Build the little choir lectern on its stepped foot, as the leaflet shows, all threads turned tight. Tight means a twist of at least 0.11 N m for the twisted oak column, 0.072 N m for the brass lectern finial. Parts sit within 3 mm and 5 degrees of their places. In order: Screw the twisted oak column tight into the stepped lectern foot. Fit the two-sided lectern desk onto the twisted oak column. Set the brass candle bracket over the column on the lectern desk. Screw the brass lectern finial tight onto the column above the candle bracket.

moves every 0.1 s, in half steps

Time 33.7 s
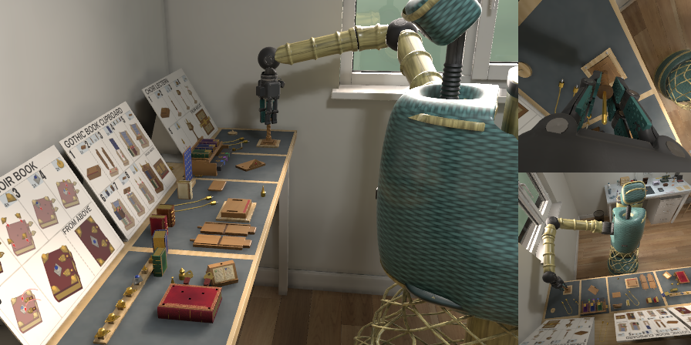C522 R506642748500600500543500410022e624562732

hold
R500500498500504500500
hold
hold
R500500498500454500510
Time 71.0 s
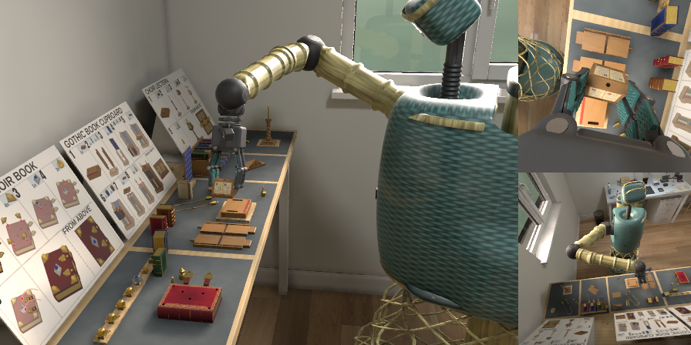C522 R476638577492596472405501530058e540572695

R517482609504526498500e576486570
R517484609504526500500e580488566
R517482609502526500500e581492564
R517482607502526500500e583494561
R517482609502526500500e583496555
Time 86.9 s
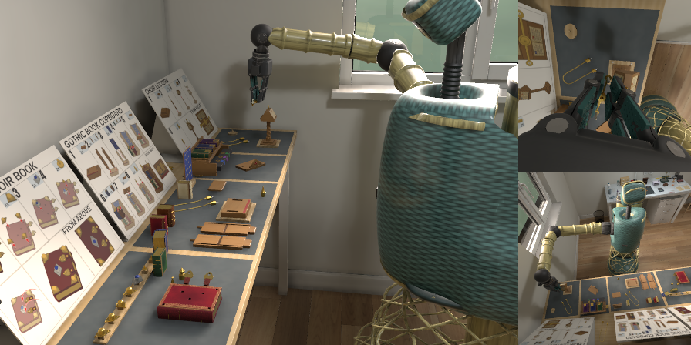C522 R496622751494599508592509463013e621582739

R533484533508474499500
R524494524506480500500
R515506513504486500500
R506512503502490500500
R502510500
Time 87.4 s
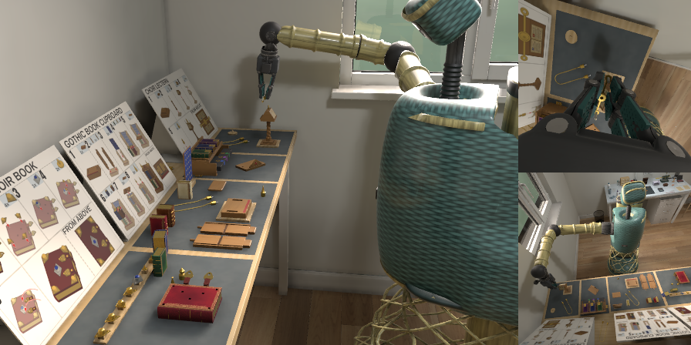C522 R503620758492599511598510483013e627584740

hold
hold
hold
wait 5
R503500492
R507500485
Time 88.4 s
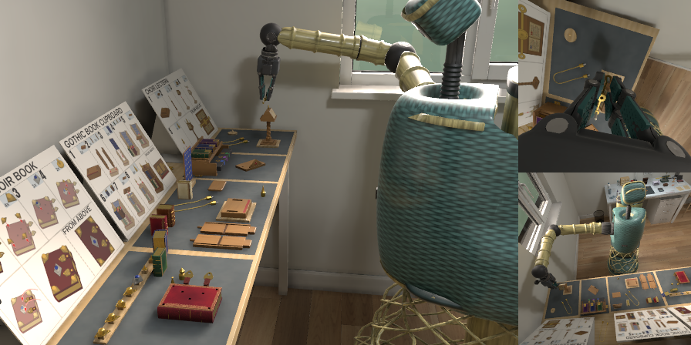C522 R504621757492599511598510483013e627584740

R510502481
R510504477
R510506475
R510504477
R509504483
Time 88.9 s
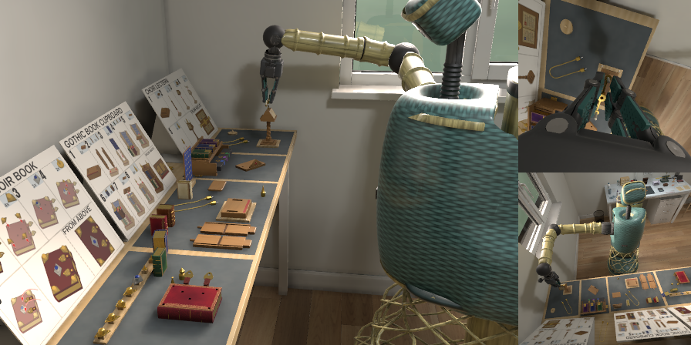C522 R507622752492599511598510483013e631585740

R505504490
hold
hold
hold
R500502498
R500506498
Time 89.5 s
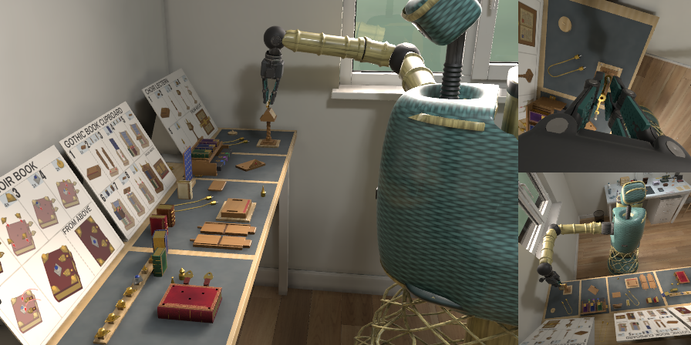C522 R507623751492599511598510483013e631585740

R500510498
R502508498
R504506496
R502506494
R500508496
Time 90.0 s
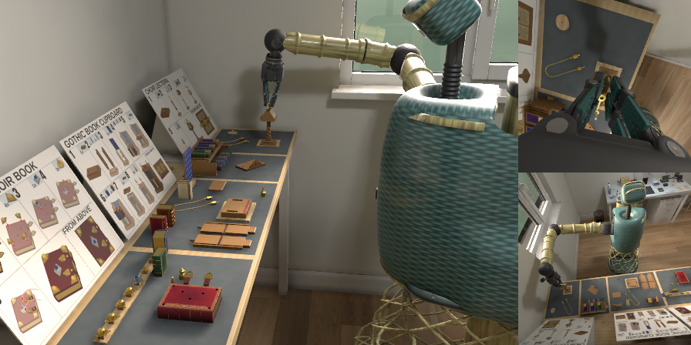C522 R508626751492599511598510483013e632586740

R498508500496500496500
R498506502489500493500
R496504502487500491500e478502500
R496504502489500491500
R496506502491500493500
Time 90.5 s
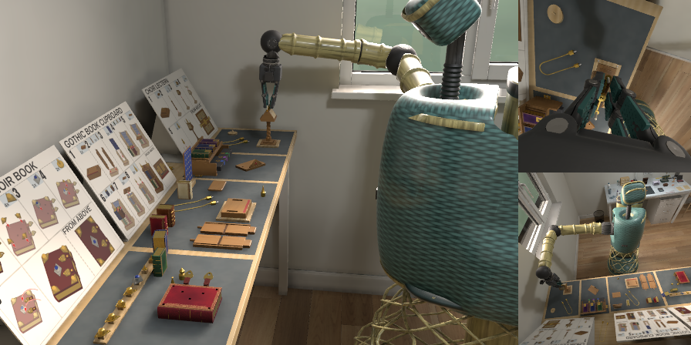C522 R507628751498600503598503483013e628586740

R498504500494500497500
R500504500
hold
R500502500500500498500
R500502498
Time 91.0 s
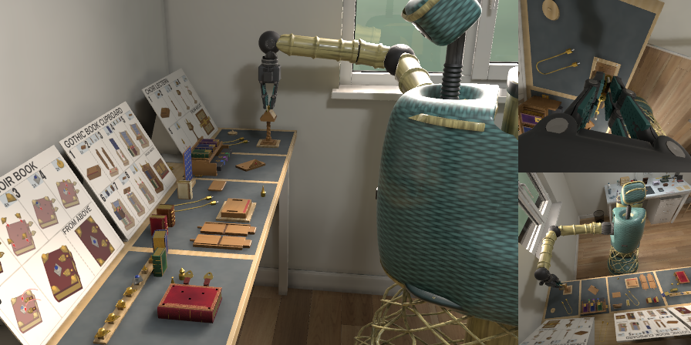C522 R507629752500600500598500483013e627586740

hold
hold
R500502500500500500513
hold
hold
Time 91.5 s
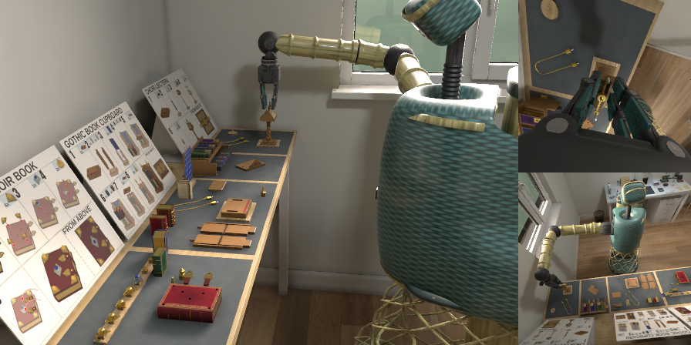C522 R507629752500600500598500483022e626586740

hold
hold
hold
R500488498500500500510
R500478496
R497468486500498502500
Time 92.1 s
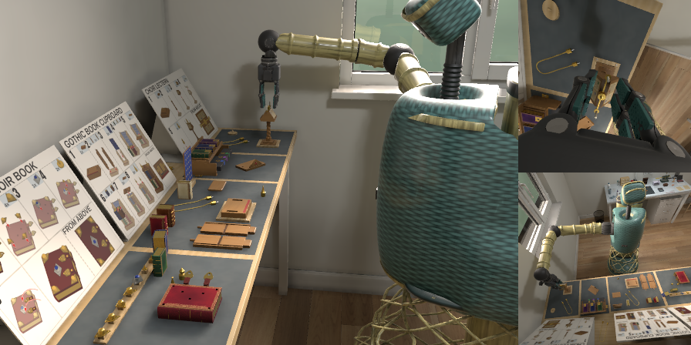C522 R507627752500600500598500483036e626585740

R494462472500492502500
R490462457502478502500e494488497
R487466441502462504500e496494498
R483476421503454508500e496494498
R480488407503450510500e496496498
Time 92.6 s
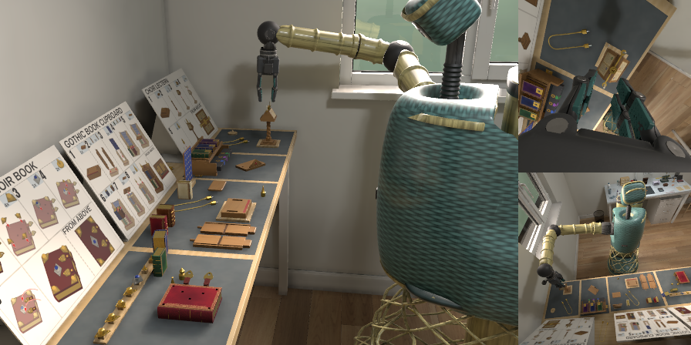C522 R504619739496600500600504508036e625583739

R478500397505448510500e494502500
R477510394505448510500
R477514392505450512500
R477514392507450511500
R477512392507450511500e476500498
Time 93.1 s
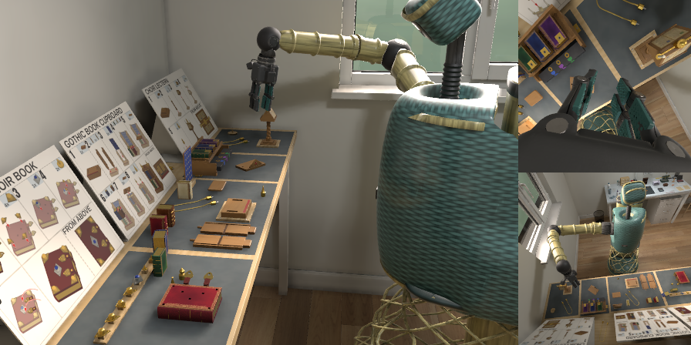C522 R497621711486599502584511553036e622581739

R477512392509450509500e468500497
R477514394509450509500e465494495
R477514394509450509500e459490491
R477512392511448509500e455486490
R475512394513450509500e449486486
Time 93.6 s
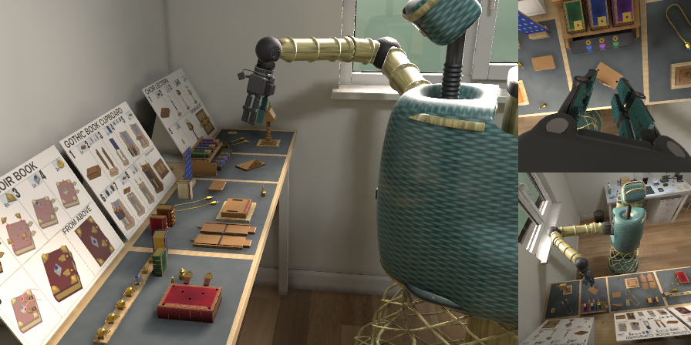C522 R491625682477597503549509586036e611579737

R475514392513450509500e442484483
R477514392513450507500e438484481
R477512394514450505500e430482476
R477514394514452505500e427480472
R477514392514452505500e423480466
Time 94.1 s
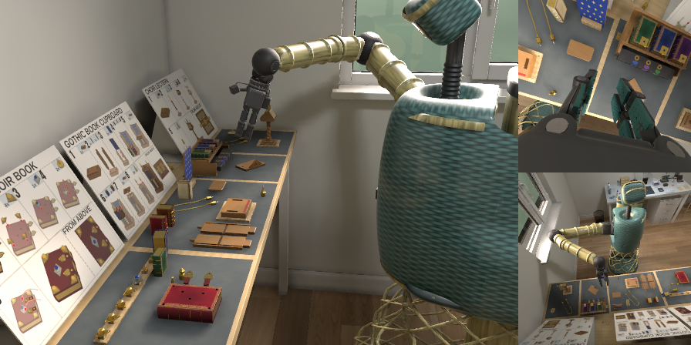C522 R485628653470595504505498600036e593574731

R477512392514452503500e421480462
R479514393516452501500e416482457
R477514396516452501500e416482451
R477514394516452499500e415482447
R477512394516452497500e415484443
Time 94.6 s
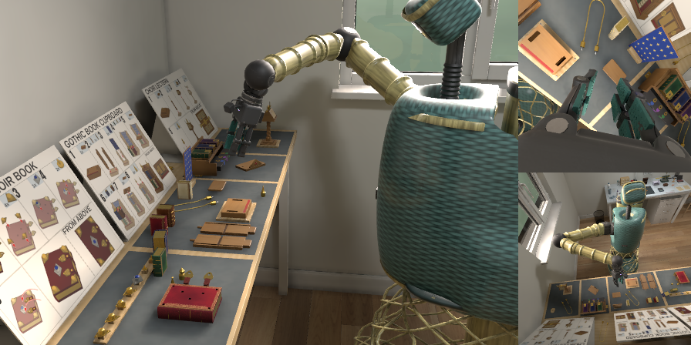C522 R478632624468595504461483590036e570568718

R479512393514452497500e415488437
R479514393514450497500e416490433
R477514394514450495500e418494428
R477514394513452493500e419496422
R477514394513452493500e421500420
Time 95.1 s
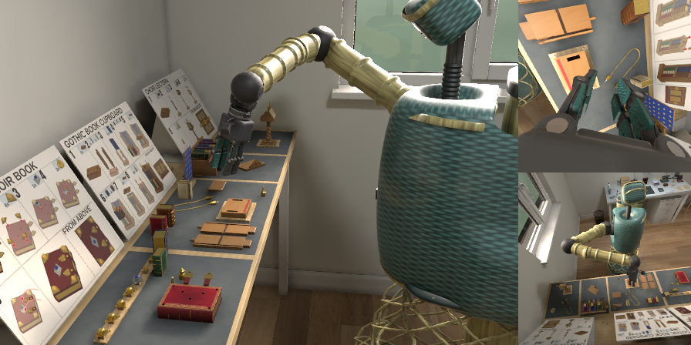C522 R472636595472596503424476560036e547566699

R479512395511452493500e425504420
R479514395511450491500e427510418
R479514393511450491500e431514413
R477514394509450491500e435518411
R479514395507450489500e438522411
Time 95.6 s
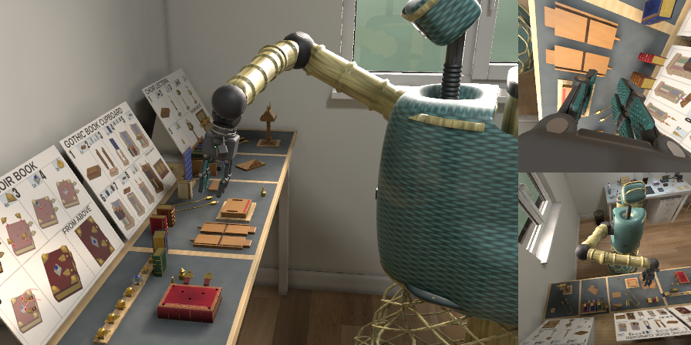C522 R466640567480598502403480516036e527568675

R477514396507450489500e442524408
R477514394507450489500e446528404
R479514393505450490500e450532404
R479514395503450492500e456532405
R479514395503450492500e460536401
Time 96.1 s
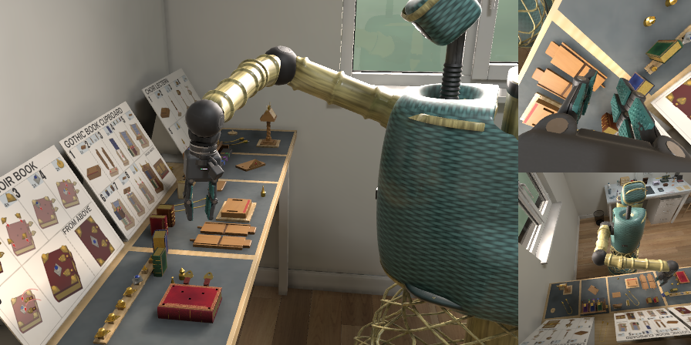C522 R460644538491600501405492469036e512576649

R477514396503450492500e463538397
R478514399501452492500e472534402
R480512407499456492500e478532407
R484510423500464496500e486528423
R487508441500470498500e491522441
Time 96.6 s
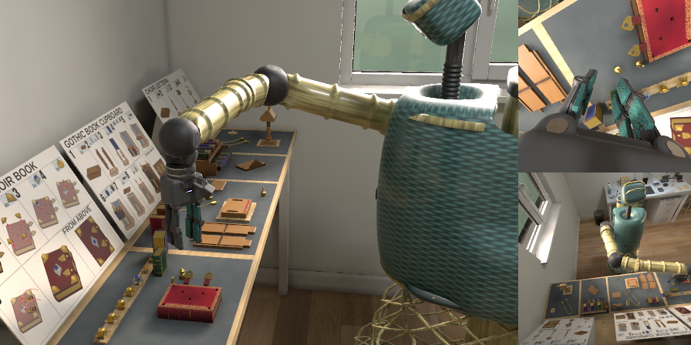C522 R455647512499600501426500433036e505585623

R491506459498480500500
R494504474498488500500
R499502488
R500500496500498500500
hold
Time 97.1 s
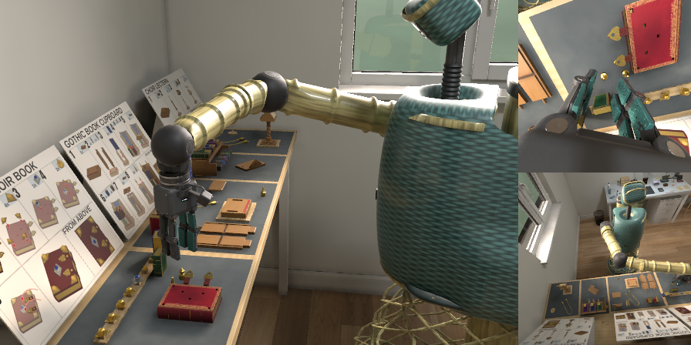C522 R454648506500600500434500425036e504587616

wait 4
R500500502
hold
hold
hold
R502508500500500500489
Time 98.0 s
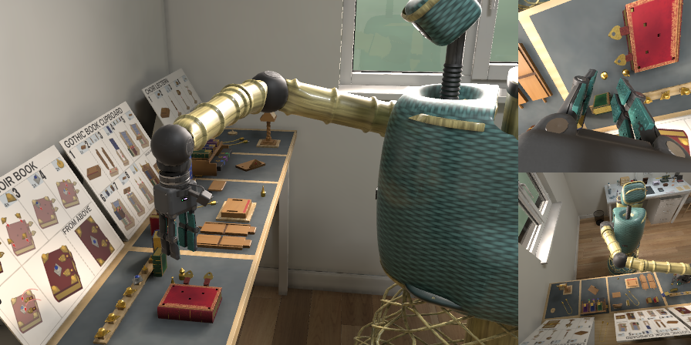C522 R453648506500600500434500425036e504587616

R502520500
R502530500
R502538500e494524502
R502544502e494526504
R502546502e494526502
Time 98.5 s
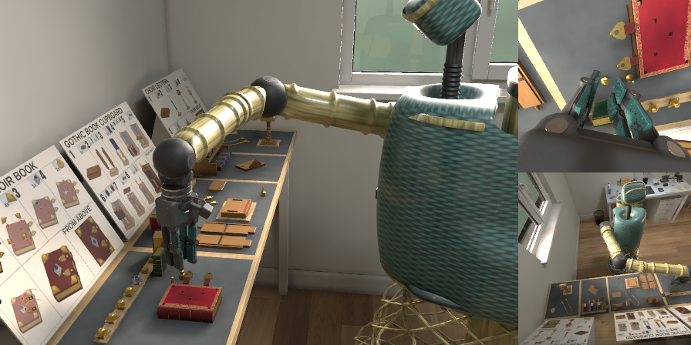C522 R454657506500600500434500425025e503591617

R502538500
R502530498
R500520500
R500512500
hold
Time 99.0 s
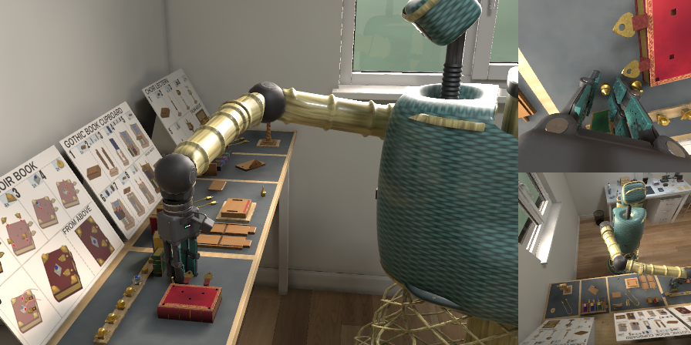C522 R454664506500600500434500425025e502595617

hold
hold
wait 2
R500500500500500502475
hold
R502500500500500500500
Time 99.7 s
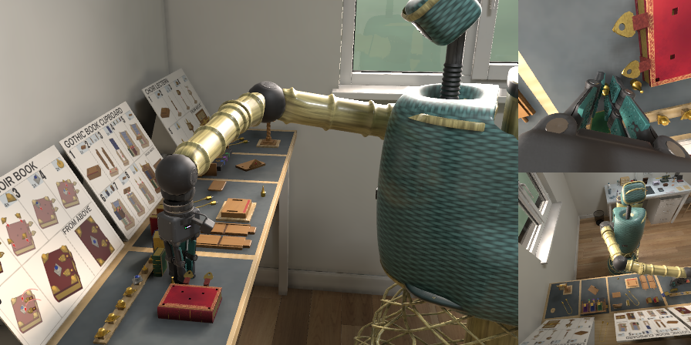C522 R454665506500600500434500425011e502595617

hold
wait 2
R500488500
R500476502
R503462510e503486512
R506450520e504482522
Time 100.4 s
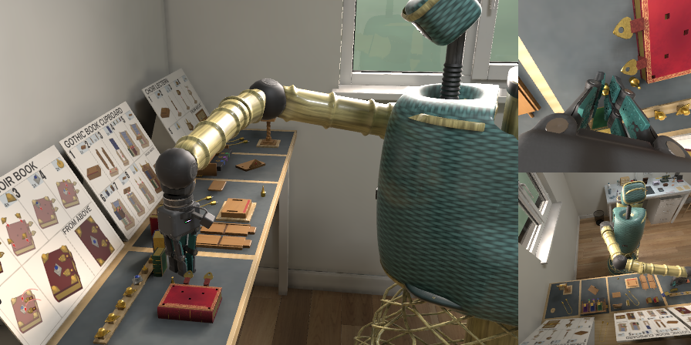C522 R454660507500600500434500425011e503592618

R509444535500498500500e507474538
R512444551e510470553
R516448571500496500500e514470573
R521458589e517472587
R526470600500496498500e522478599
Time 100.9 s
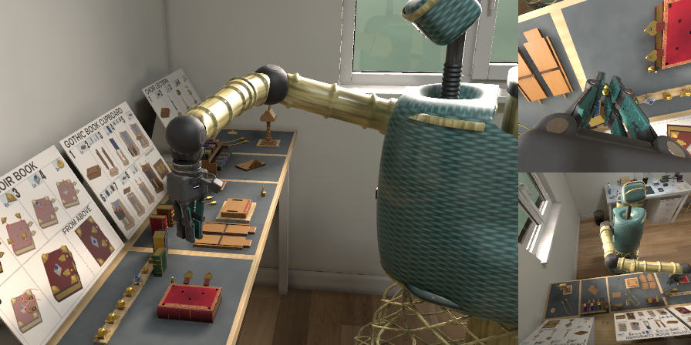C522 R458646522499600500436499423011e506585634

R527478606e524490602
R525482608502496498500e531490604
R525484610e534492602
R527484608502498498500e538494599
R527484610502496498500e542496599
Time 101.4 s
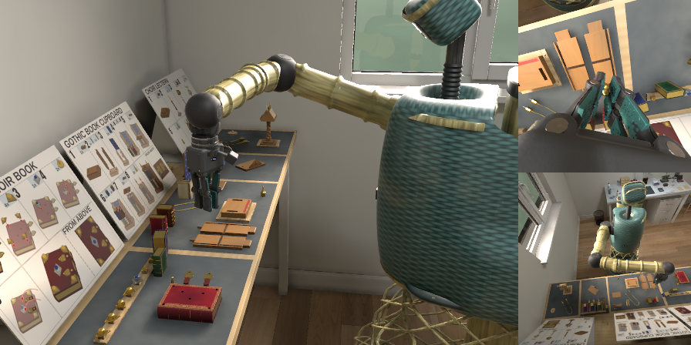C522 R465641551499600500438499421011e515582663

R527484610e548496598
R527484608500496498500e552498594
R527484608e556500592
R527484608502496498500e560502591
R525484608e561502585
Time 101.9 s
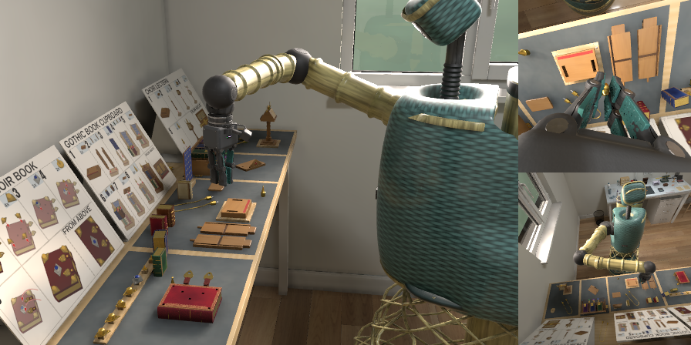C522 R473636581499600499441499419011e530582688

R525484610502498500500e567502583
R527484610502496500500e571504580
R527484608e572506576
R525484608500496498500e574508572
R525484608e576508568
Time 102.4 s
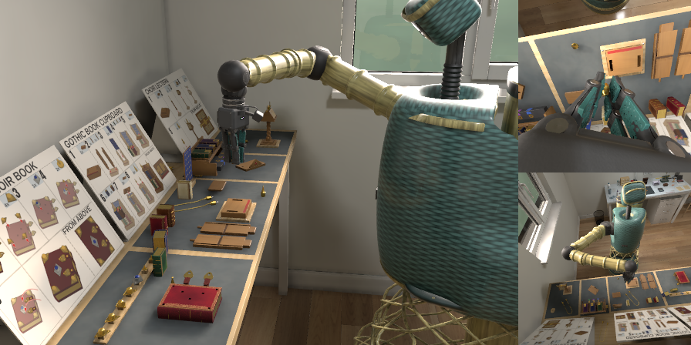C522 R480632610499600499444499417011e550583710

R527484608502496500500e577510564
R527484608e579512560
R525484608502498498500e581510556
R525482608502496498500e580508550
R525482608e580510546
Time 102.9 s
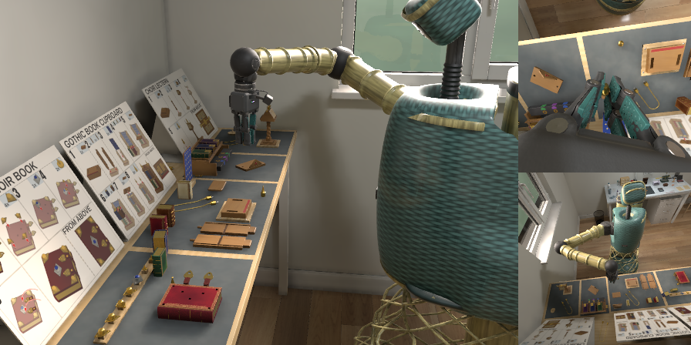C522 R487627640500600499446499416011e572586726

R525484608502496500500e580512542
R525484608e577514538
R525484608502498500500e577514534
R527482606502496500500e575516530
R527482606e572514526
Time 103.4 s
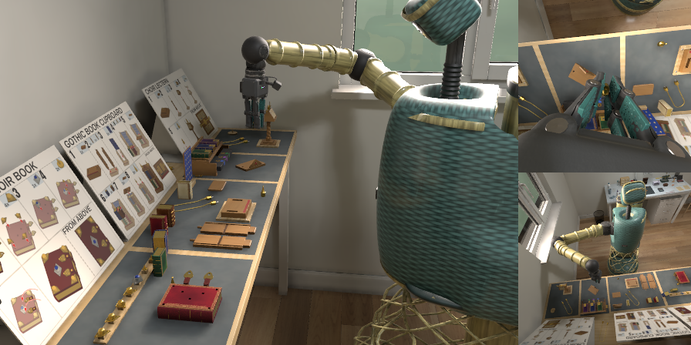C522 R494623669499600500449499414011e593590736

R525484606502498500500e570512522
R525484606502496500500e570498516
R525482606e571488512
R525480606500496500500
R527482606
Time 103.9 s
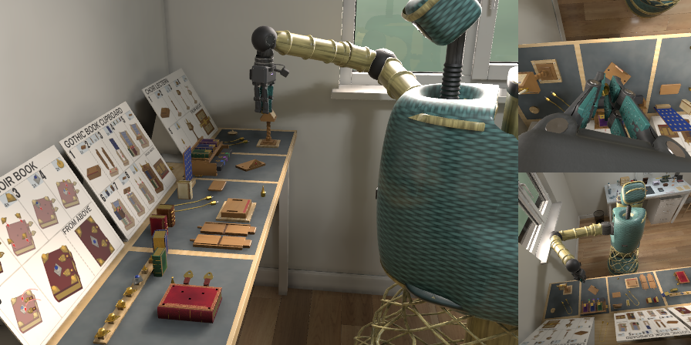C522 R502618698499600499452499412011e612590740

R525484608502498500500
R525484608502496500500e541512507
R525482604e535512505
R525486604502498500500e533514505
R524492602504496500500e528510504
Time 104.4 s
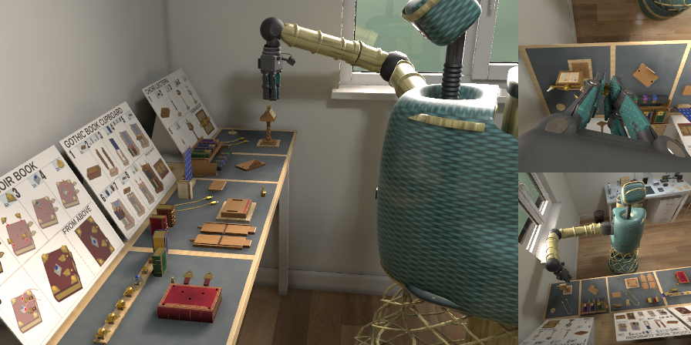C522 R509614728499600499454498411011e624593742

R522504593e526512504
R518512577502498500500
R513520559502498500500
R509522541502498500500
R504522524502498500500
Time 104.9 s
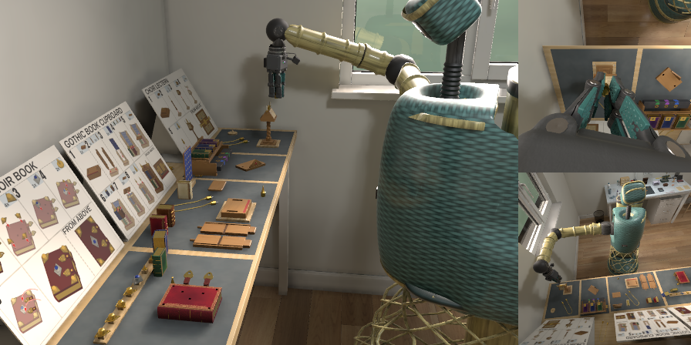C522 R514618747500600500457499410011e630596742

R501518510
R500512500
hold
hold
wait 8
R500498498
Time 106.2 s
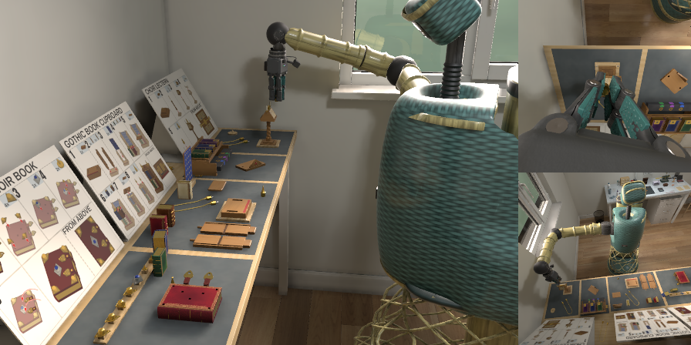C522 R514621749500600500457500410011e631597743

R500498496
hold
R500498498
hold
R498498498
R492500497
R486502495
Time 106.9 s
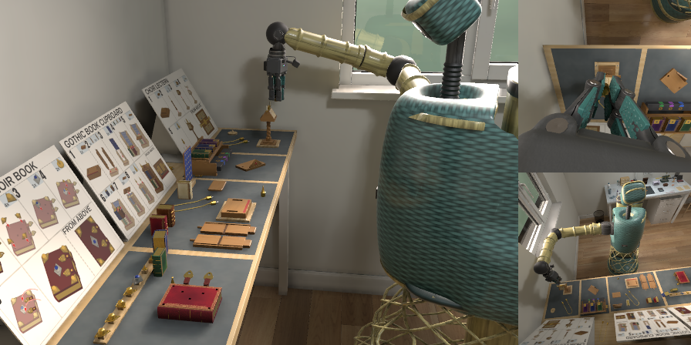C522 R513621748500600500457500410011e630597743

R480506496
R477508494
R475510494
R475508494
R484506495
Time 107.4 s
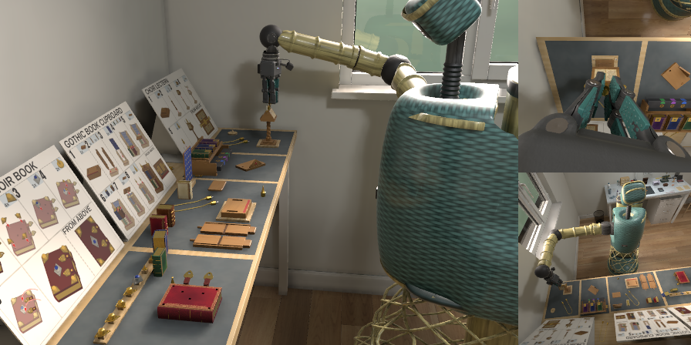C522 R507623747500600500457500410011e625596742

R492504497e490508501
R496500498
R498500498
hold
hold
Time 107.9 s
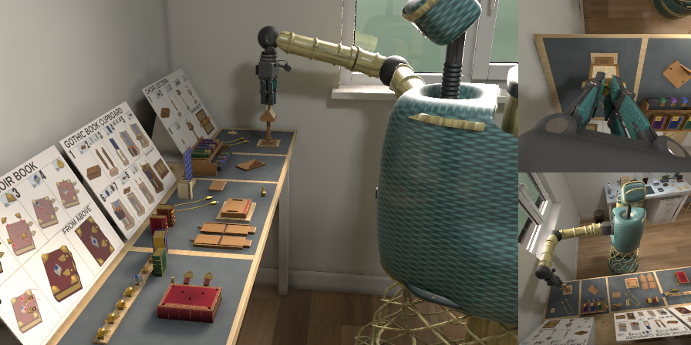C522 R506624747500600500457500410011e623597742

hold
R500502500
R500506498
R500508498
R500508498
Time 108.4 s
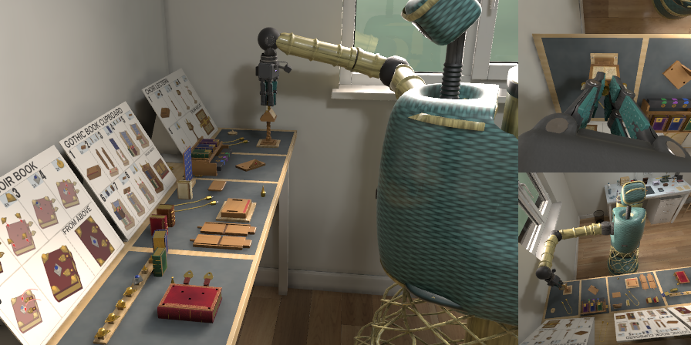C522 R506625747500600500457500410011e624597742

R500508498
R500498498
hold
hold
hold
hold
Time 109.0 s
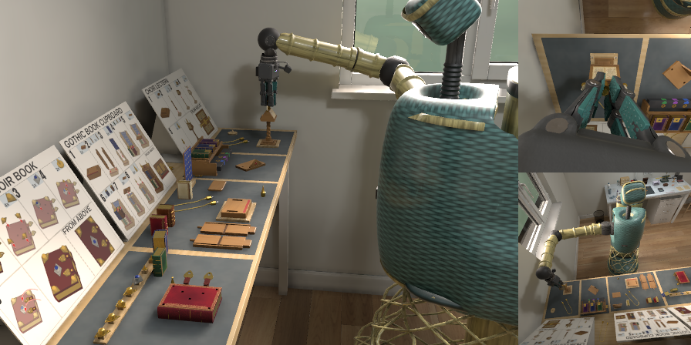C522 R506625747500600500457500410011e624597742

hold
R500498498500542500500
R500498498498584500500
R500498498498598500500e500498500
R500498498498600500500
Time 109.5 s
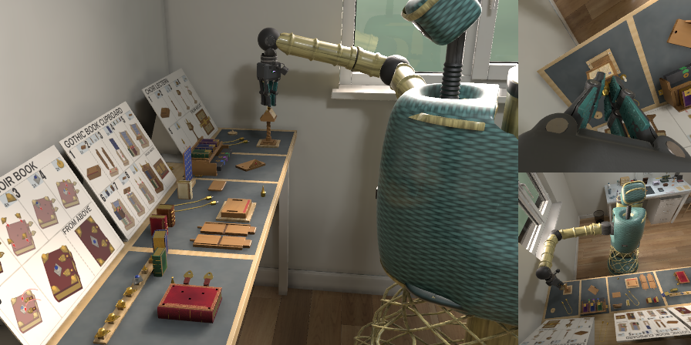C522 R506626747500600500415500448011e624597742

R500500498498602500500
R500498498498600500500e500500500
R500498498498600500500
R500500498498602498500
R500498498498602498500e500494498
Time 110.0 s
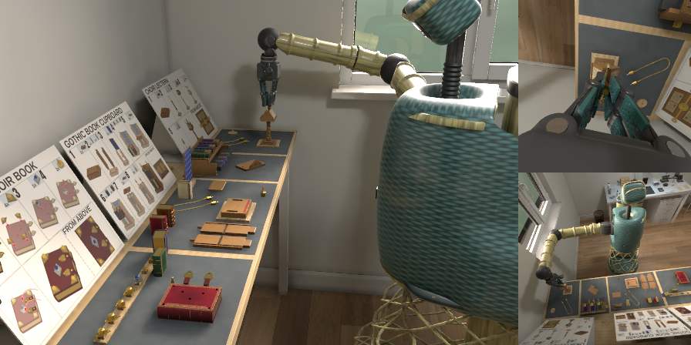C522 R506626747500600500408500540011e624595742

R500498498498600500500
R500500498498600500500e500500500
R500498498498600500500
R500498496498600498500e500498500
R500498496498600500500
